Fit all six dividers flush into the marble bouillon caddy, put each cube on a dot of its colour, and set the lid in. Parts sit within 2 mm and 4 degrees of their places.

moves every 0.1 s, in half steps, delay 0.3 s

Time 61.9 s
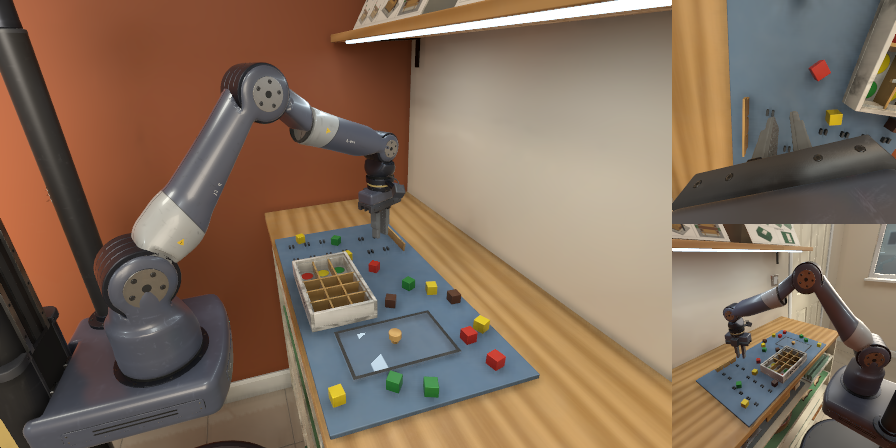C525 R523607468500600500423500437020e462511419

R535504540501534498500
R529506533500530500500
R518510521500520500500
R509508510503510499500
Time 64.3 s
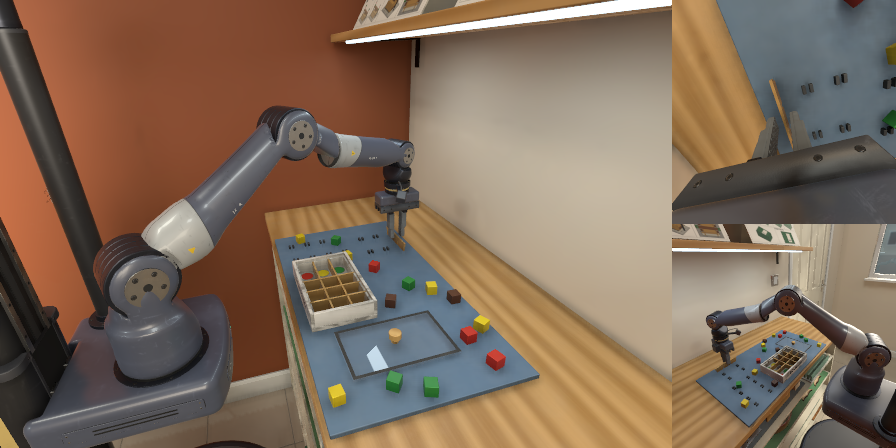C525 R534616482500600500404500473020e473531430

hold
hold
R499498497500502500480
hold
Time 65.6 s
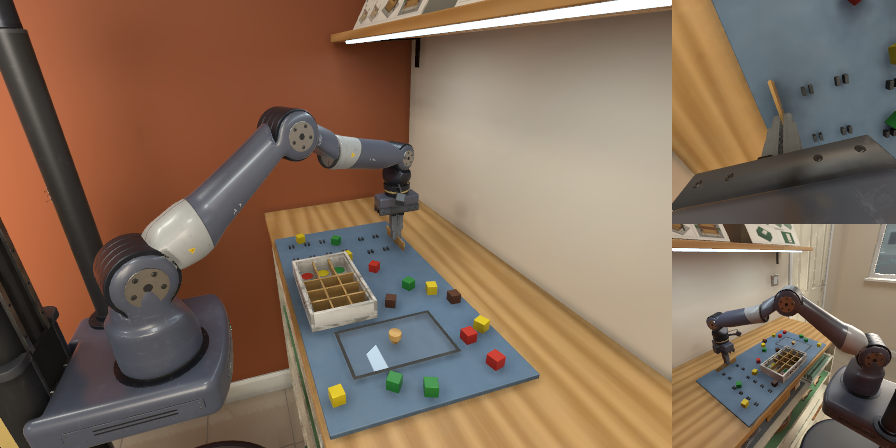C525 R534617482500600500404500473003e473531430

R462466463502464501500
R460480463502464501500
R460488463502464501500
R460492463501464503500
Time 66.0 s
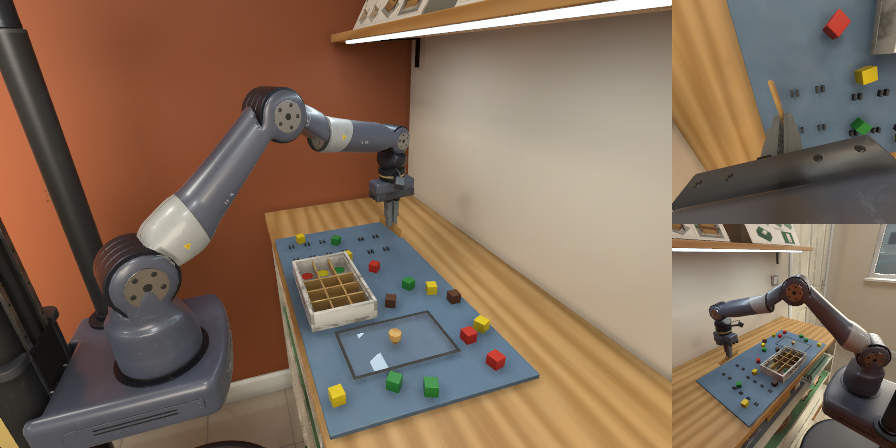C525 R529605477500600501409500458004e467520425

R460496463501464503500
R460498463501464503500
R459498465501466503500
R460498463501464503500
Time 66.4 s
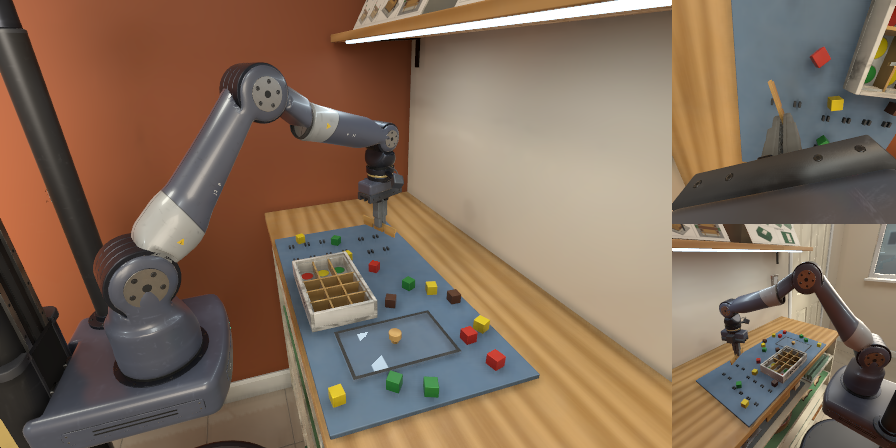C525 R521602469499600502424500435003e461510419

R460498463500464500500
R460498463500464500500
R460498463501466503500
R462498463501466503500
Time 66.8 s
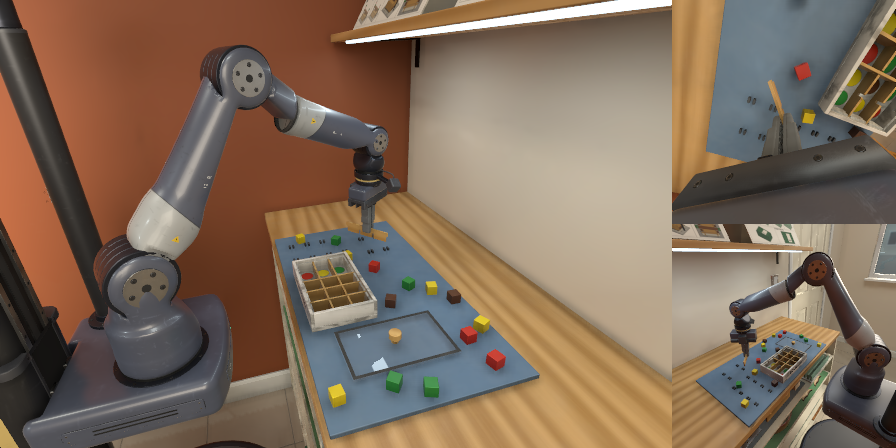C525 R512602462497600502445500417003e455504414

R460498463499464502500
R460498463499464502500
R460500463501464503500
R460500463501464503500
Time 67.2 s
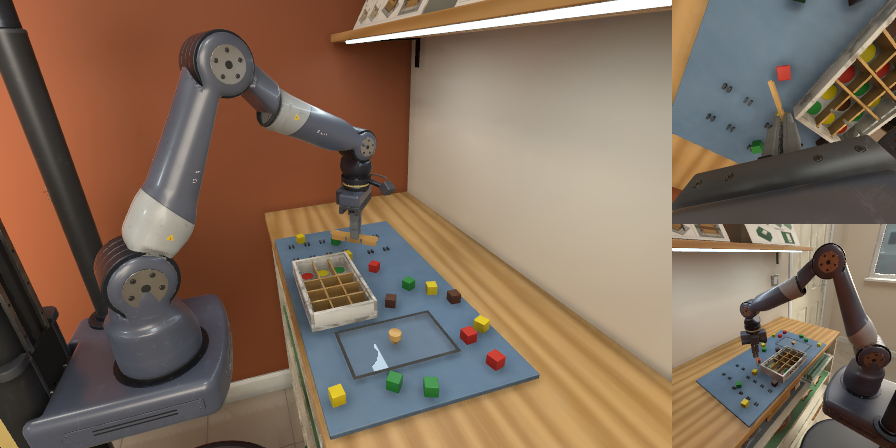C525 R504602454496600502469501405003e450498409

R462500463499466502500
R462502463499466502500
R462504463499466502500
R467506467499470502500
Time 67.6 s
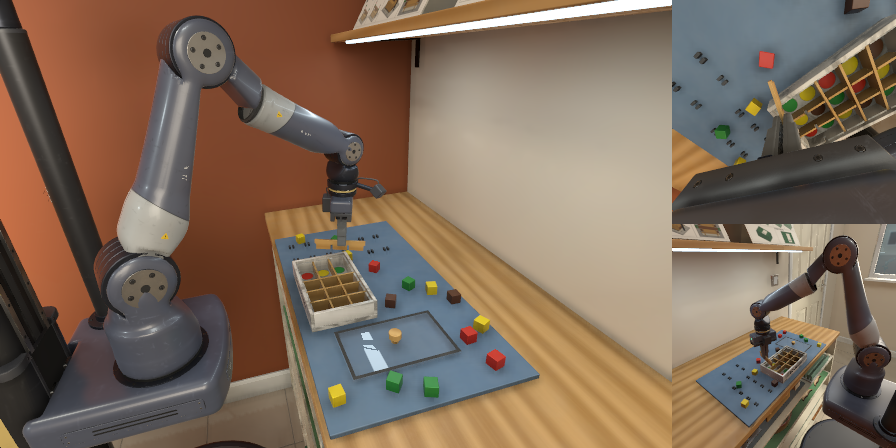C525 R495602446494600501496501400003e444494404

R478510478499478502500
R488508487499488502500
hold
hold
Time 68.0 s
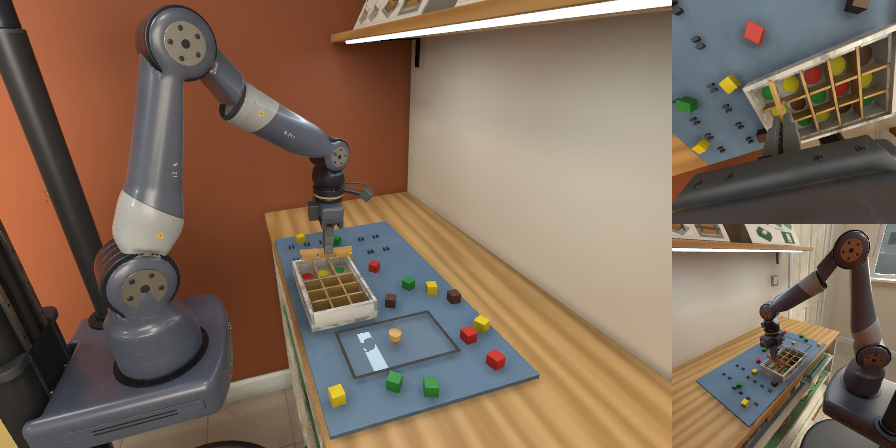C525 R487603439493600499521501402003e439491400

hold
hold
hold
R500500500
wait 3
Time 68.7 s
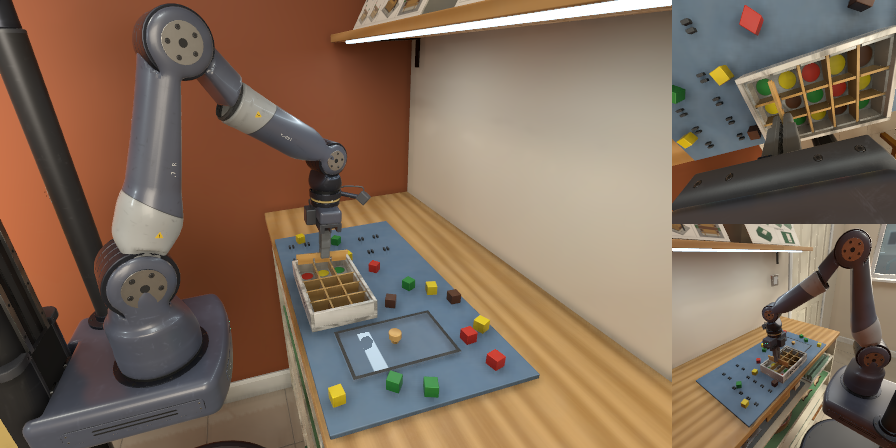C525 R486604437492600498526501403003e439491399

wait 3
R501514498
R501528498
R500528500500498500500
R498522499
R503514499
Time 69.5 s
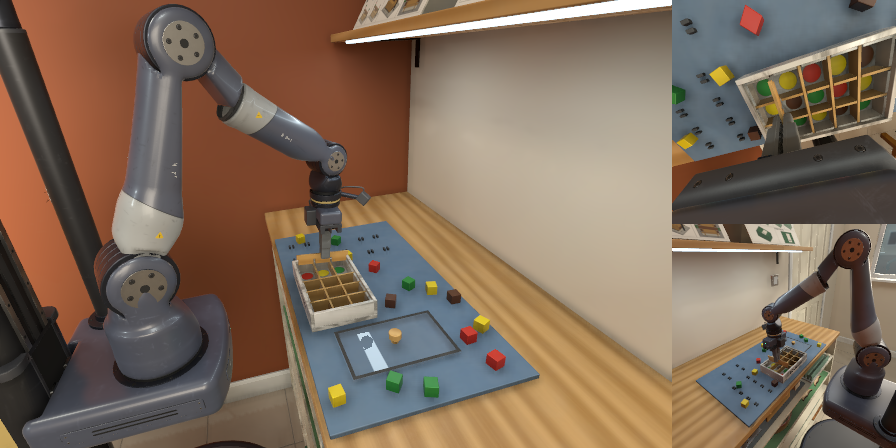C525 R486605437492600498526501403003e440491400

R504506499
R504506499503500491500
R503508499504500482500
R500510500503500486500
